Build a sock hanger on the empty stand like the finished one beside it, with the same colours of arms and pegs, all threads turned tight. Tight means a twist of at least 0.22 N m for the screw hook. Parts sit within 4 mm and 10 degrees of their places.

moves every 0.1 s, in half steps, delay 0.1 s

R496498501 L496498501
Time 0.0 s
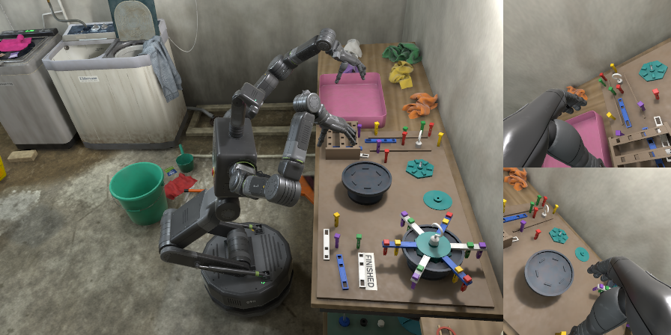C541 R551744552500600500599500511096t515488623i521606624m504606625r487607622l472604602e499744494 L582743658500600500401500489096t515512623i521394624m504394625r487393622l472396602e507741695

R496492501 L496492501
R494478500499500498500e515496505 L494478500499500498500e510500492
R492462501e520486507 L491458499e512490487
R492448501e518474508 L490446502e510478481
R493440503e516464513 L493440503e505468473
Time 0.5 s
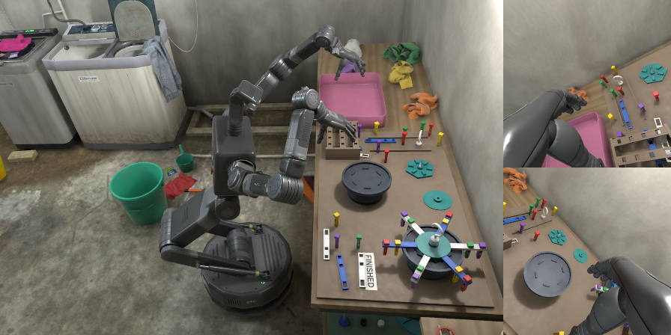C541 R550738552501600500599499511096t515488623i521606624m504606625r487607622l472604602e501741495 L581736658501600499401501489096t515512623i521394624m504394625r487393622l472396602e508738692

R496444501e511462513 L496444501502500499500e503464473
R499448503500500500500e505460509 L500448500e499462475
R501452502e500460506 L501452502e499460479
R499452503e500460506 L499456503e497462482
R499456503e500462506 L499458503e497464482
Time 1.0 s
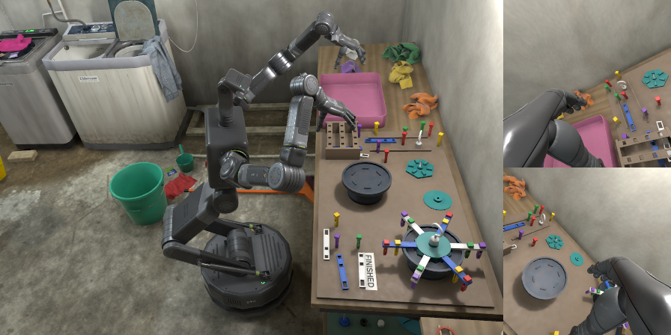C541 R550724552501600500599499511096t515488623i521606624m504606625r487607622l472604602e502730497 L581723658501600500401501489096t515512623i521394624m504394625r487393622l472396602e508728686

R499458503e500464506 L499460503e497466482
R501462502e502466506 L501460502e497466482
R501460502e502466506 L501462502e497464482
R501462502e502468506 L501462502498500501500e500466483
R499464503e504468505 L501466502e502470482
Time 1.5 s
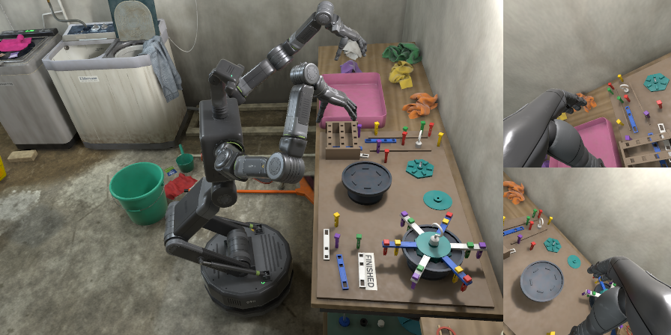C541 R550715552501600500599499511096t515488623i521606624m504606625r487607622l472604602e503722499 L582713658501600500401501489096t515512623i521394624m504394625r487393622l472396602e507719682

R501472502e503472501 L501474502e504478488
R501484502501500502500e505486502 Le507494491
Re508498504 L499498503
hold
R497496503
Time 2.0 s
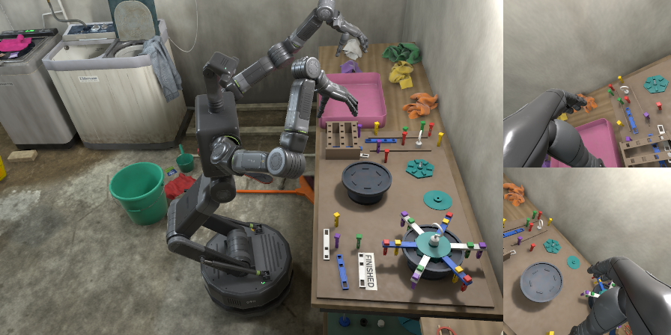C541 R551712552500600501599500511096t515488623i521606624m504606625r487607622l472604602e504719499 L582711658500600499401500489096t515512623i521394624m504394625r487393622l472396602e508717681

hold
hold
B500499499
B502493492
B506484481
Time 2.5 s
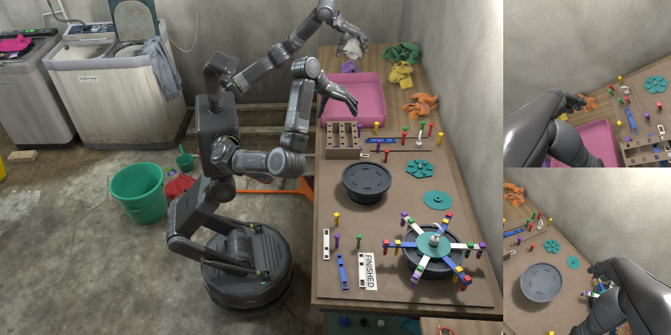C541 R550711551500600500599500510096t515488623i521606624m504606625r487607622l472604602e503719498 L582710657501600499401500490096t515512623i521394624m504394625r487393622l472396602e509717679

R500498494500500500500 B509474468
L503498486503500501500 B512464457
B515455447
B517448439
B517443432
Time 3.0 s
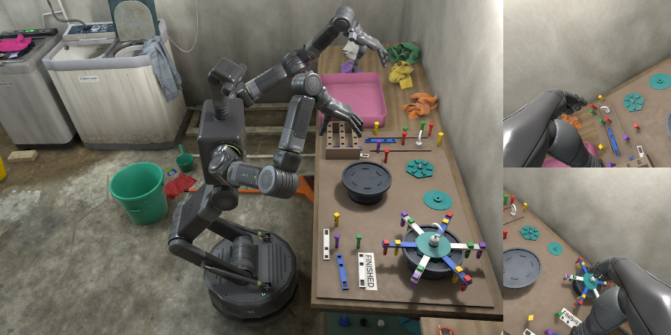C541 R549711519500600500600500496096t515488623i521606624m504606625r487607622l472604602e496719477 L596711619500600500400500504096t515512623i521394624m504394625r487393622l472396602e523717655

R494496502 B518440428
B518439427
B518439427
B518439428
B517443433
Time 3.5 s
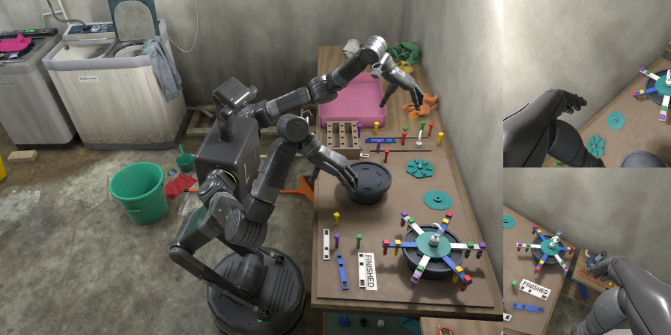C541 R533711460500600500595500470096t515488623i521606624m504606625r487607622l472604602e472718435 L605711544500600500405500530096t515512623i521394624m504394625r487393622l472396602e545717601

B516450440
B514456447
B511465457
L500498513 B508474469
B506485481
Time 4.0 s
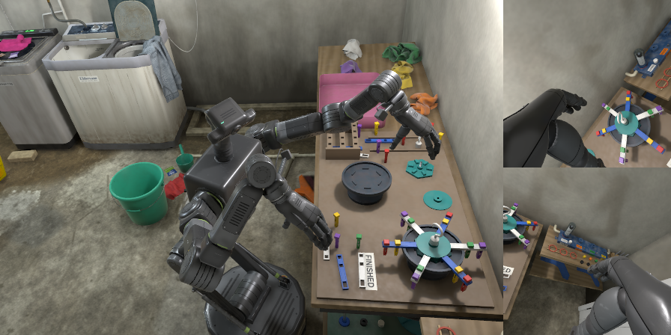C541 R511712420500600501588500452096t515488623i521606624m504606625r487607622l472604602e445718406 L598710488500600500412500548096t515512623i521394624m504394625r487393622l472396602e551717553

hold
hold
hold
hold
hold
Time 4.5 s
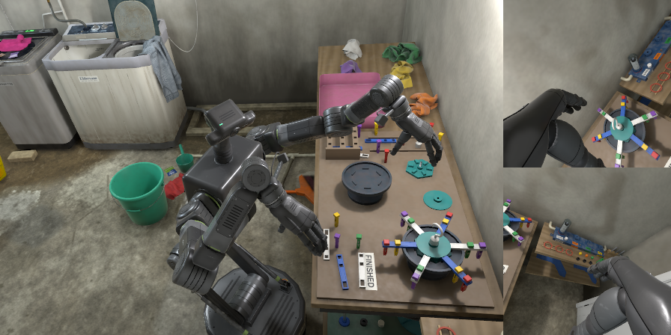C541 R510711418500600500587500450096t515488623i521606624m504606625r487607622l472604602e440718402 L598710485500600500413500550096t515512623i521394624m504394625r487393622l472396602e551717545

hold
hold
hold
hold
hold
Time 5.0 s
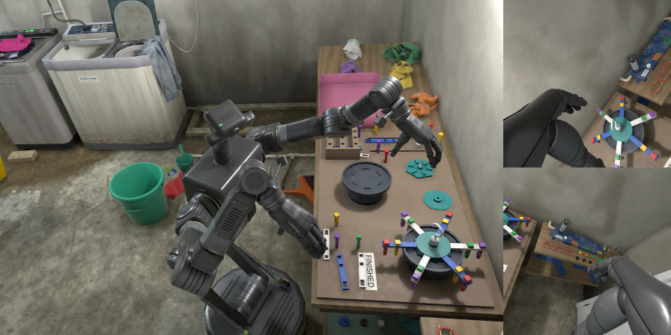C541 R509711416500600500586500450096t515488623i521606624m504606625r487607622l472604602e440718402 L597710483500600500414500550096t515512623i521394624m504394625r487393622l472396602e551717545

Li499500500m500508500r500503501
R498498501 L498498501i497500500m500530494r500525500l501510505
Li495500500m501553474r501555484l504540505
Li495500500m502551453r502559458l507562484
Lm502531457r502539446l506552457
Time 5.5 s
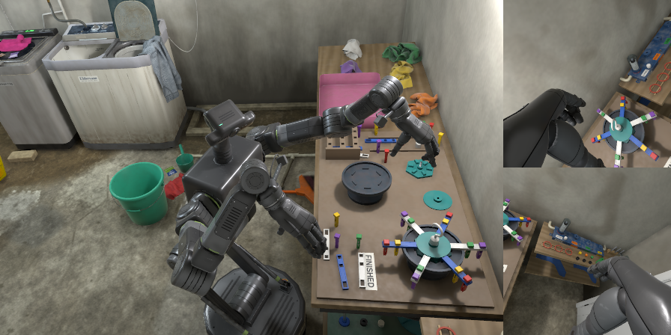C541 R509711416500600500587500450096t515488623i521606624m504606625r487607622l472604602e440718402 L597710483500600500414500550081t515512623i517395624m505438610r488435615l474422610e551717545

Ll503525456
Lm501501492l500503472
Lm500500498l500500493
Lm500500499l501500498
Ll501500498
Ll501500498
hold
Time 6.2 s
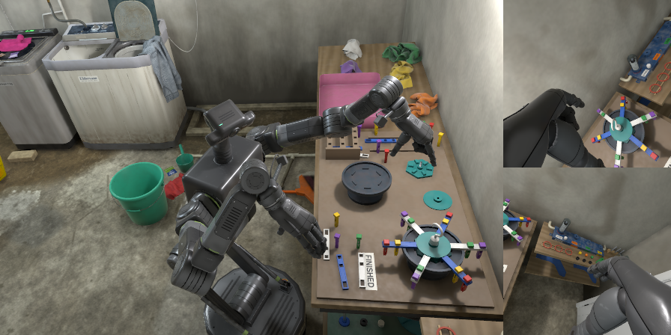C541 R509711416500600500586500450096t515488623i521606624m504606625r487607622l472604602e440719402 L597710483500600500414500550072t515512623i515395624m506456574r490460567l479461561e551717545

Ll500500499
hold
L500502506t500497501i500508502
L510518526500496500500t500492502i500514502e518516530
L521538550500492500500t500489501i500516501e533534554
L531558572500486500500t500489501i500512500e542554572
L538570584498484501500t500490500i500510500
L539574588500484500500t500490500i500512500
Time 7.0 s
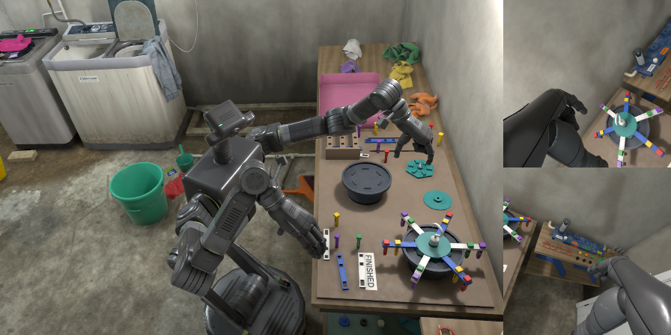C541 R509712416500600500586500450096t515488623i521606624m504606625r487607622l472604602e440719402 L601717491500600500411500546052t515501625i515412625m506456574r490460567l479461560e556723554

L539574588501484502500t500490500i500512500
L538572584501484502500t500490500i500511500
L538572584500484500500t500491500i500511500
L538572584500484500500t500491500i500506500
L539574586500484500500t500491500i500505500
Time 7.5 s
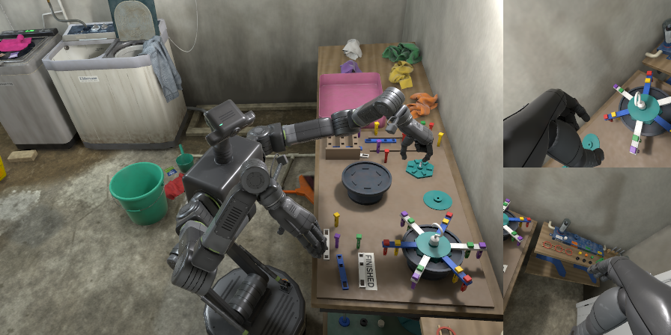C541 R509711417500600500586500450096t515488623i521606624m504606625r487607622l472604602e440719402 L611736512500600500405500533029t515487625i515428626m506457574r490460567l479461560e563740573

L539574586500484500500t500489500e495544577
L539574586500482500500t500497499i500506499r500499499e491542572
L539572586500482500500t501485496i502517495m500500498r500499498l500499498e487540567
L538572584500484500500t500497500i499500500m499500500r500499500l500499500
L539574586500484500500t500491499i500505499m500500499r500500499l501500499
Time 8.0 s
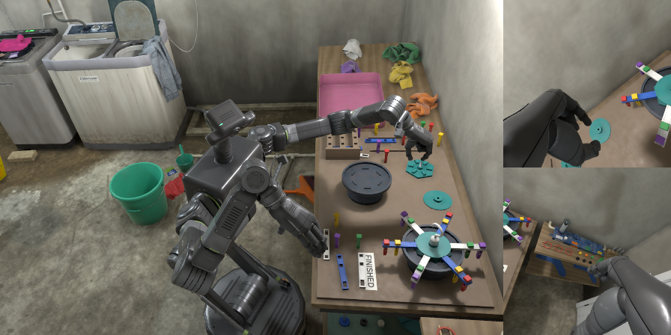C541 R509711417500600500587500450096t515488623i521606624m504606625r487607622l472604602e440718402 L622757535500600500401500517006t516471623i516443623m506456573r490460565l478461559e560754595

L538572584500484500500t499503501i499491502m500500501r500500501l501500501
L538572584500484500500
L538572584500484500500
L538574584500482500500t500502501
L538572584500482500500
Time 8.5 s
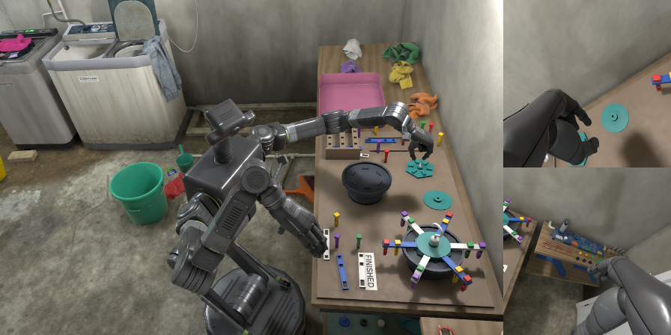C541 R509711417500600500586500450096t515488623i521606624m504606625r487607622l472604602e440719402 L631774554500600500400500505011t515472624i515435625m506456574r490460566l479461560e556760605

L538572584502484499500
L537572582502484499500
L537572582500484500500
L538572584499484498500
L538572584499484498500
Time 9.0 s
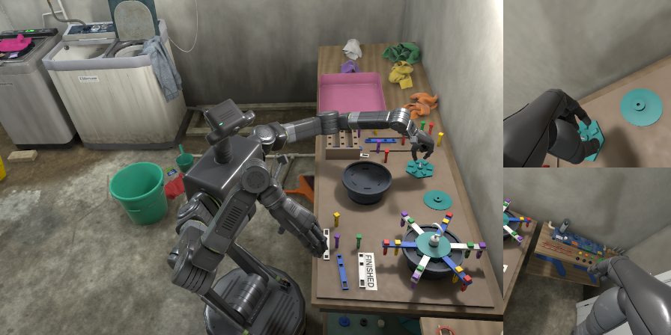C541 R509711417500600500586500450096t515488623i521606624m504606625r487607622l472604602e440719402 L643795577499600500401499489012t515473625i515434625m506456574r490460566l479461560e551767612

L537570582502484499500
L535566577502484499500
L530558568501486497500
L521544550499490498500
L515526533499492498500
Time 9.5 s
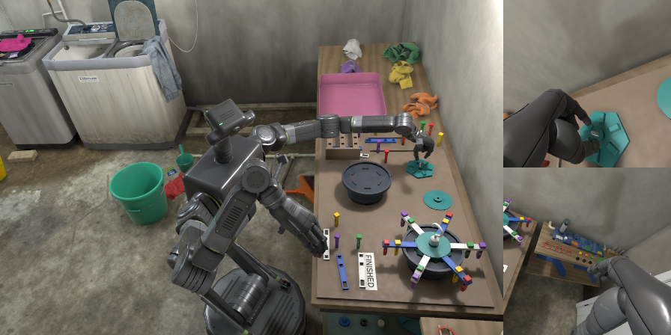C541 R509711417500600500586500450096t515488623i521606624m504606625r487607622l472604602e440719402 L651811595499600500403499477012t515473625i515434625m506456574r490460566l479461560e552770610

L506512517
L503502507502498499500
L499498503
hold
hold
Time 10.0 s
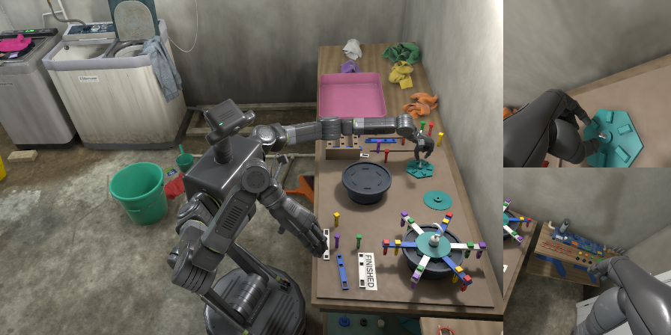C541 R509711417500600500586500450096t515488623i521606624m504606625r487607622l472604602e440718402 L654816600499600500404499473012t515473625i515434625m506456574r490460566l479461560e553770608

hold
hold
L496494500
L495492498
hold
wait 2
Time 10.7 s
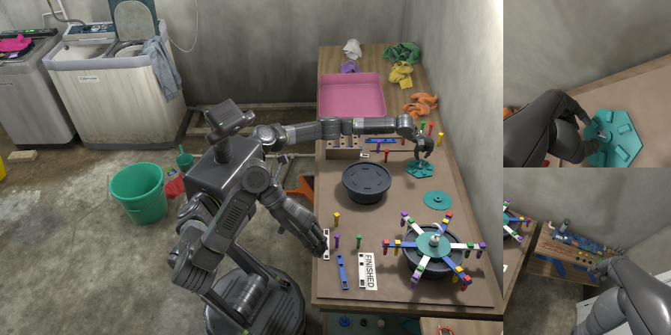C541 R509711417500600500586500450096t515488623i521606624m504606625r487607622l472604602e440718402 L653815600499600500404499473012t515473625i515434625m506456574r490460566l479461560e552770608

L497514497499498498500
L495532493499496498500
L495538493
L497528497
L497514499
L497506499
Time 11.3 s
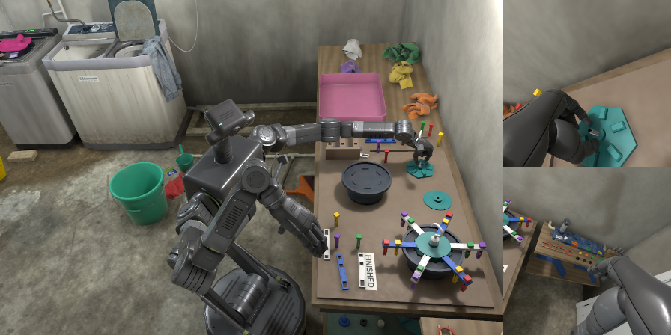C541 R510711417500600500586500450096t515488623i521606624m504606625r487607622l472604602e440719402 L653822599500600500404500471012t515473625i515434625m506456574r490460566l479461560e552773608

hold
hold
hold
Lt500493500i500504501
hold
Li500505500
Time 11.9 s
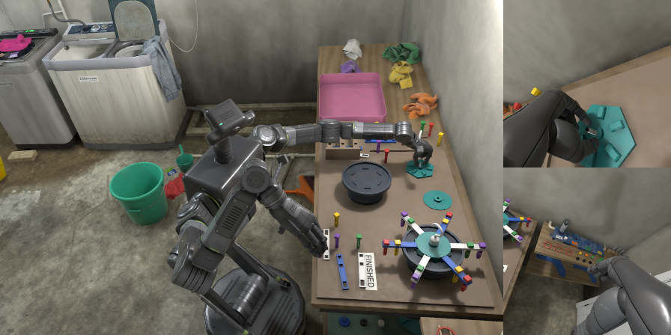C541 R509711417500600500586500450096t515488623i521606624m504606625r487607622l472604602e440718402 L653823599500600500404500472007t515468625i515437626m506456574r490460566l479461560e552774608

Lt500494500i501508500
Lt500495500
Lt500495500i501507500
Li500505499
Lt500494498i501508497m500500499r500500499
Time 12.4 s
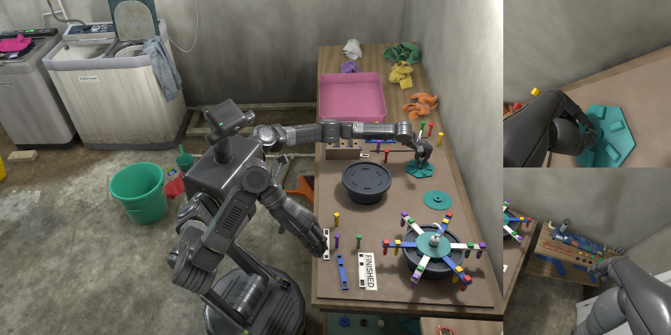C541 R509711417500600500586500450096t515488623i521606624m504606625r487607622l472604602e440718402 L653823599500600500404500472000t515463625i516443627m506456574r490460566l479461560e552773608

Lt501488495i502513495m500500497r500500497l500500497
Lt502484494i503516494
L490480497500502500500i503515494m500500497r500500497
L480448493500510500500m500500497r500500497l501499498
L465418485499518498500i502515494m500500497l501499498
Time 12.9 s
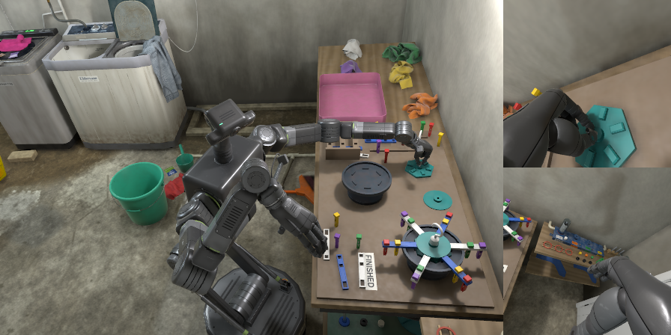C541 R510711417500600500586500450096t515488623i521606624m504606625r487607622l472604602e440719402 L652819598500600500403500474000t515462624i517446626m506456570r490460562l479460556e551773610

L449402478499526498500m500500497r500500497l501499498e471464564
L436398473500532500500m500500497r500500497l500500498
L434398471501536502500
L426410468499540503500m500500497r500499497l500500498
L413434462498548501500
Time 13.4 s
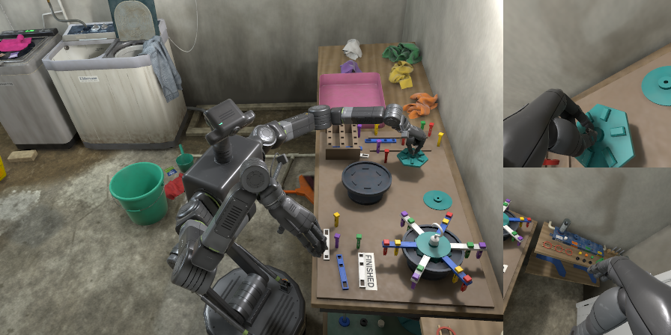C541 R509711417500600500586500450096t515488623i521606624m504606625r487607622l472604602e440718402 L638796592501600500400501501000t514462624i516446626m506456566r490460559l479460553e543764625

L398462457498556501500
L391482453498560501500t503485495m500499498r500499498l500499498
L387492450499560503500
L387496448499562503500
L389498448498562501500t504485495r499498499
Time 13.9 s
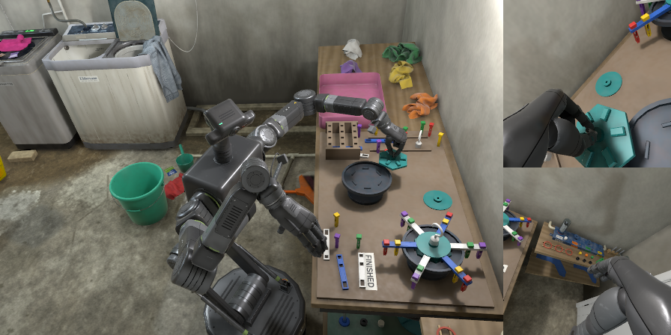C541 R509711417500600500587500450096t515488623i521606624m504606625r487607622l472604602e440718402 L614792582500600500410500544000t514462624i516446626m506455563r490458556l478459551e531755637

L389498448498562501500
L395502454498556501500
L410508459498550501500
L436514473498536501500
L467520485499520503500
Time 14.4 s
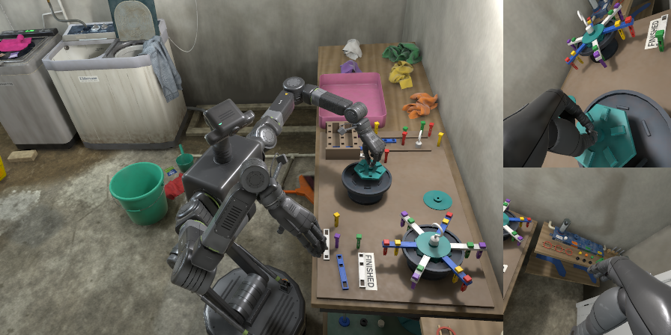C541 R509711417500600500586500450096t515488623i521606624m504606625r487607622l472604602e440718402 L588793571501600500442501582000t515463625i516446626m506455563r489457555l478458551e519742644

L489518493
L499510496
L499502498500500500500
hold
hold
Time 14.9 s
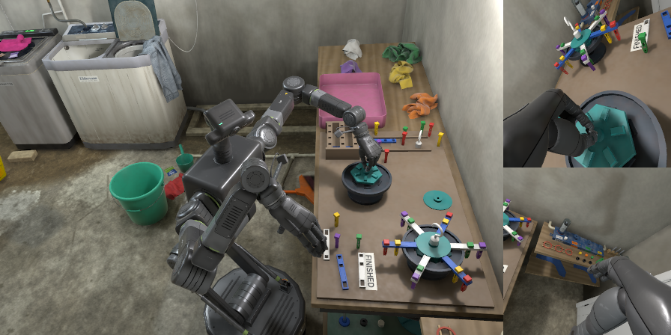C541 R509711417500600500586500450096t515488623i521606624m504606625r487607622l472604602e440718402 L587796570500600499445500583000t515463625i516446626m506455563r489457555l478458551e519742645

hold
hold
L501498497
hold
L501498497
